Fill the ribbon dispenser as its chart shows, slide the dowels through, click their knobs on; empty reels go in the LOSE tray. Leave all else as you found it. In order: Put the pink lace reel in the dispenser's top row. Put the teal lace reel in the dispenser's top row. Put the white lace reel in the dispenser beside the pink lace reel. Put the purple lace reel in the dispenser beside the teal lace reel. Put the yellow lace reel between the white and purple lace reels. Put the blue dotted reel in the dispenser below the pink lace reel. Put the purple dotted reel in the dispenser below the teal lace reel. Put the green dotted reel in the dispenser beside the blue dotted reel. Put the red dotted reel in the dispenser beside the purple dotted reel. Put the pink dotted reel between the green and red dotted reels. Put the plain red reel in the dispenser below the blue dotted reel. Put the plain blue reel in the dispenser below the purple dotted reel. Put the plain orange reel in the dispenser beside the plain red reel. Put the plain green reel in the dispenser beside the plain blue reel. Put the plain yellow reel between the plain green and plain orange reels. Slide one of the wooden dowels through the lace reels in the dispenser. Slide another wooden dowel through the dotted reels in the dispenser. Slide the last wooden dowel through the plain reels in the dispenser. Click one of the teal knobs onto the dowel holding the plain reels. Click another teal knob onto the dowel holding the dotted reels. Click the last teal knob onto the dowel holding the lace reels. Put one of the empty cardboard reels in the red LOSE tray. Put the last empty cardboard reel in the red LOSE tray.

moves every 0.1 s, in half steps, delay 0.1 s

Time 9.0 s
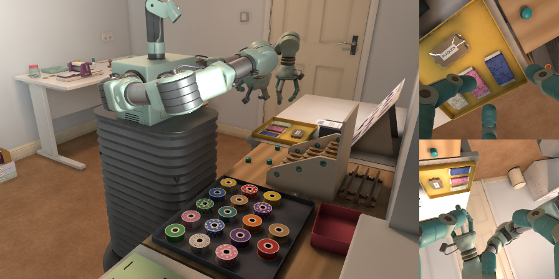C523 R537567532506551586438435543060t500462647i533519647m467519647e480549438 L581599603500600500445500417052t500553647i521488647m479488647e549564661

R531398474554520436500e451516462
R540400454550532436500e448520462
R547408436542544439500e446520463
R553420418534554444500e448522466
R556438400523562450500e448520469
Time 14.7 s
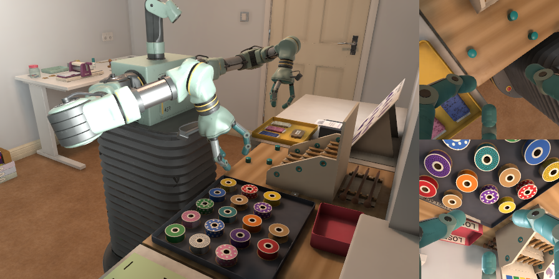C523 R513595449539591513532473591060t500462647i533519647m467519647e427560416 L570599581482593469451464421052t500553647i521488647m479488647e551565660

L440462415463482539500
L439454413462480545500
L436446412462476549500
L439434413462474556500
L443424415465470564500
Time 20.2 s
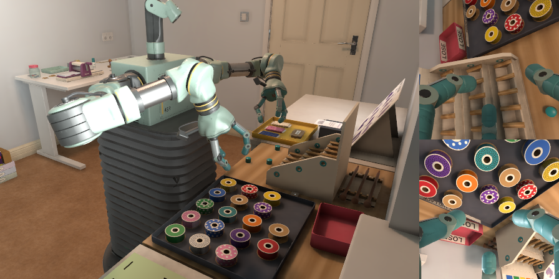C523 R513595449539591513532473591059t500462647i533519647m467519647e427559416 L558595530497566425407527527052t500553647i521488647m479488647e564573643

R440578495498534527500
R420604493498544534500
R410620492497550542500
R405626491497552544500
R409620490497550542500
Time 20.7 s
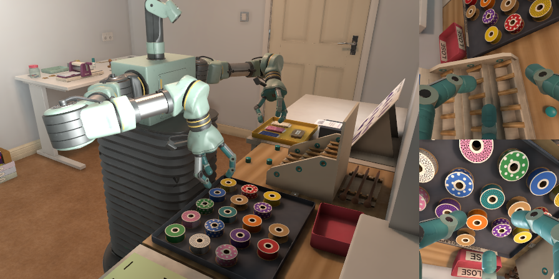C523 R501612447523597505556483581057t500464646i531518647m469518647e424562416 L558595530497566425407527527052t500553647i521488647m479488647e564573643

R425598492498542534500
R446570496497530525500
R468540498498518515500
R484518501
hold
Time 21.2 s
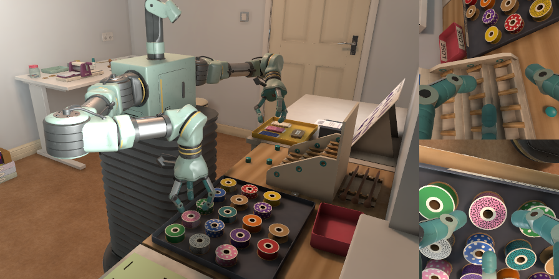C523 R487630445501600500578499563057t500464646i531518647m469518647e423566416 L558595530497566425407527527052t500553647i521488647m479488647e563573643

hold
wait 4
R501498502
hold
hold
hold
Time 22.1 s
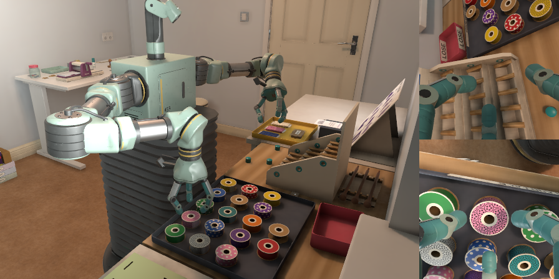C523 R486631445500600499578501562057t500464646i531518647m469518647e423567416 L558595530497566425407527527052t500553647i521488647m479488647e564573643

R498502501
R498508501
R498520501
R498530501
R498536501
R498538501
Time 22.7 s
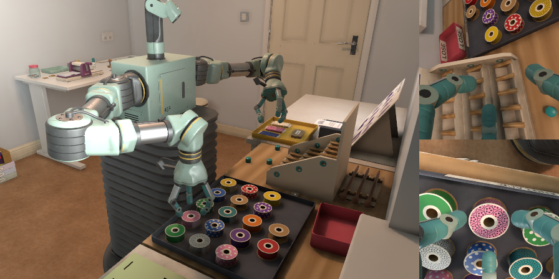C523 R487634445500600499578501562057t500464646i531518647m469518647e423568416 L558595530497566425407527527052t500553647i521488647m479488647e564573643

R498532501
R498524501
hold
hold
hold
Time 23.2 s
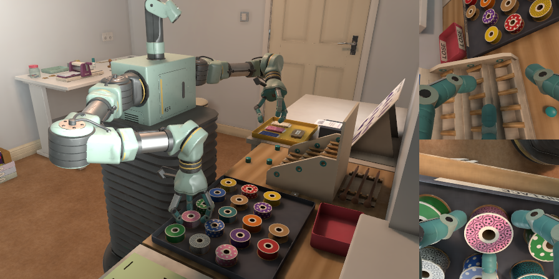C523 R486641445500600500578501562057t500464646i531518647m469518647e424572416 L558595530497566425407527527052t500553647i521488647m479488647e564573643

hold
Rt500504500i496498500m504498500 L495498496
Rt500505500i496497500m504497500 L492498491
R498496501t500505500i496497500m504497500 L484498482
R498490501t500501500i499499500m501499500 L478500471
R501472502t500505499i493496498m507496498 L472502463
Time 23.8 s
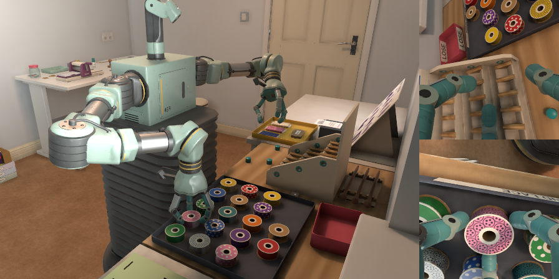C523 R486641445500600499578501562051t500467647i529517647m471517647e424572416 L557595529497566425407527527052t500553647i521488647m479488647e564573641

R505452504501498497500t500509497i488493495m512493495 L471502457
R519432516505492492500t500511496i485491494m515492494 L470502455
R539422532510486486500i486492495m514492495 L467502454
R566424553520478478500 L467502454
R589430572527472472500 L467502454
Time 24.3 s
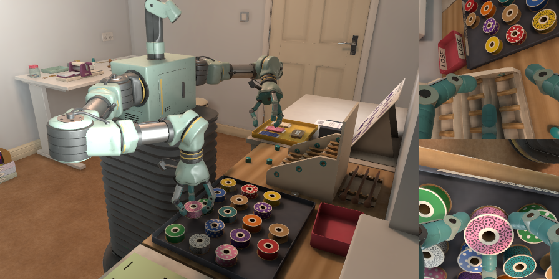C523 R489632447503600502576497565048t500468646i528516646m472516646e424568416 L552596520497566425407527527052t500553647i521488647m479488647e569574631

R605438583531468467500 L469504453500498500500
R612442590533464463500 L469504453
R616444593534464460500 L467502454
R616446593534464460500 L467502454
R617446594534464460500 L467502454
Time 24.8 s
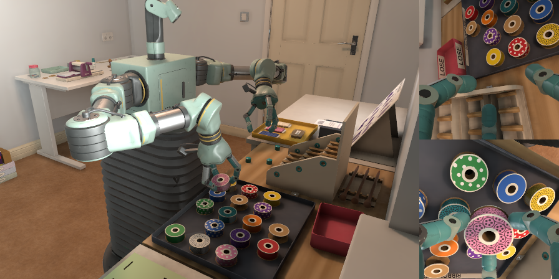C523 R507621462519596521560471575048t500468646i528516646m472516646e435568417 L547597512498566425407526526052t500553647i521488647m479488647e573574618

R616448593534464460500 L470504455
R613450588532464461500 L474510455
R603454582529468463500 L480516456
R582462564524476471500 L486522459
R557472547518482480500 L491524463
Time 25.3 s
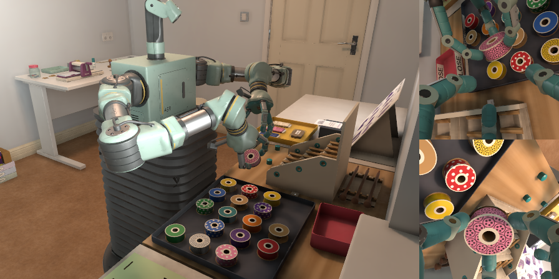C523 R533609482534579551526440575048t500468646i528516646m472516646e452576420 L541599501498566425407526526052t500553647i521488647m479488647e575575606

R533482527510490486500 L495520473
L496514482
L496508490
hold
hold
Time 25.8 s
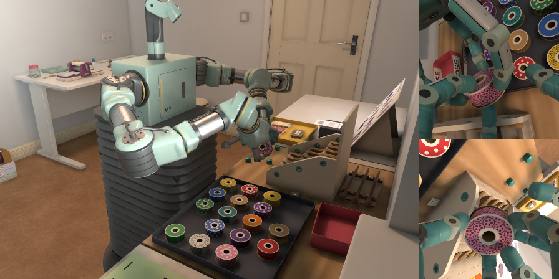C523 R541606488537571560514432572048t500468646i528516646m472516646e458580423 L540603496498566425407527526052t500553647i521488647m479488647e575579600

hold
Li497502501m503502501
hold
Li497502501
Li496502500m503501501
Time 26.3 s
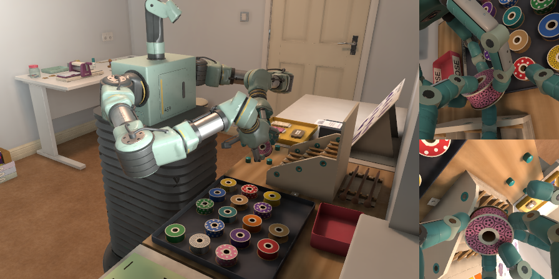C523 R541606488537571560514432572048t500468646i528516646m472516646e458580423 L540604496498566425407527526049t500553647i519489648m480489648e575579600

Li495503499m504501500
Li495503499m505501500
Li494503498m505502499
Li493503497
Li493503497
Li492503497
hold
Li492502497
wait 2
Rt500505499i493496498m506496498
Rt500501500i499500500m501500500
Rt500499500i501501500m499501500
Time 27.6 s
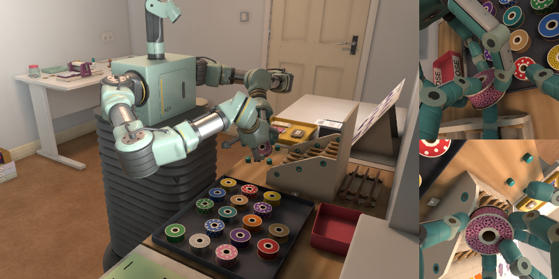C523 R541606488537571560514432572049t500467646i529516646m472516646e458580423 L540604496498566425407527526046t500553647i516491648m480490649e575579600

Rt500498500i502501500m498501500
hold
Rt500499500
R497494499
R491486494
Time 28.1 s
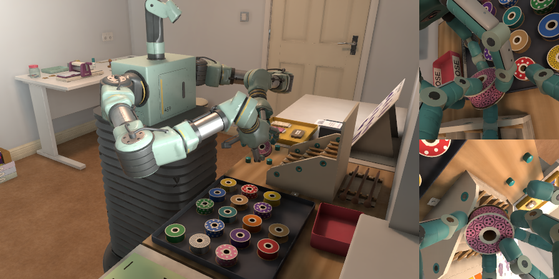C523 R541606488537571560514432572054t500465646i531517647m470517646e458580423 L540604496498566425407527526046t500553647i515492647m479490650e575579600

R484476482 L502498503
R476466468497500502500 L507500507502500499500
R468470456491498505500i500501500m499501500 L527498516509500495500
R463484448486498508500 L555494527519500488500
R459506445479496511500t500499500m499501500 L590484539532500480500e504442521
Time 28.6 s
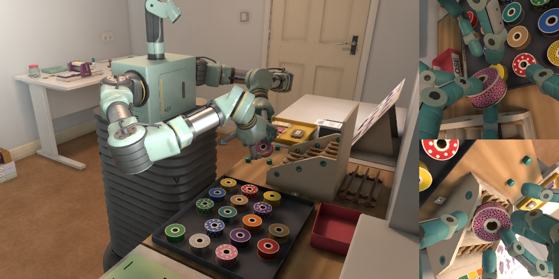C523 R537602483536573558515434573055t500465646i531517647m470518646e454577422 L542604497499567426407527527046t500553647i515492647m479490650e575579601

R457528446472496515500m499500500 L619476548544500473500
R457544449467496518500i501500500 L641468556551500468500
R457552449465496519500 L652464559556500465500
R457554449465496519500 L657462563558500464500
R457554449463496520500 L657462563560500463500
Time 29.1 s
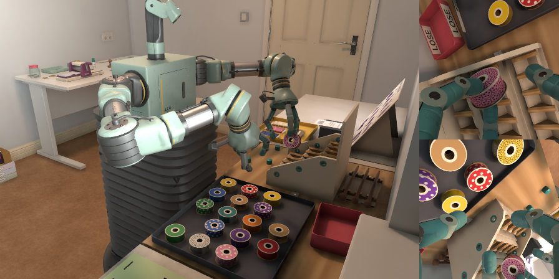C523 R529609472526586543519451585056t500464646i531518647m469518646e450572420 L568600507514586450414535536046t500553647i515492647m479490650e575564604

R455554450464496522500 L654466560558500464500
R455556450464496522500 L648470557556500465500
R457556449465496519500 L633482547549500469500
R457556449465496519500 L609500536539500476500
R458554451465496519500 L579518522526500481500
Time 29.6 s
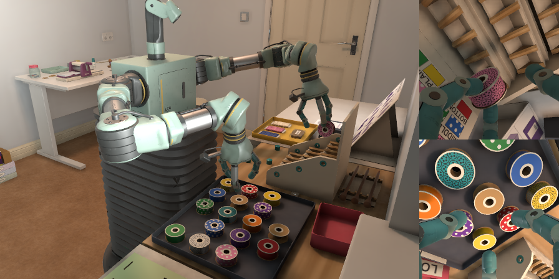C523 R520621461513597522521476595056t500464646i532518647m469518646e449570419 L598595519533593484422537551046t500553647i515492647m479490650e574551599

R460550454467496518500 L551534506
R467542462472496515500 L528538499
R475532471479498511500 L514534496
R482520483486498508500 L508522497
hold
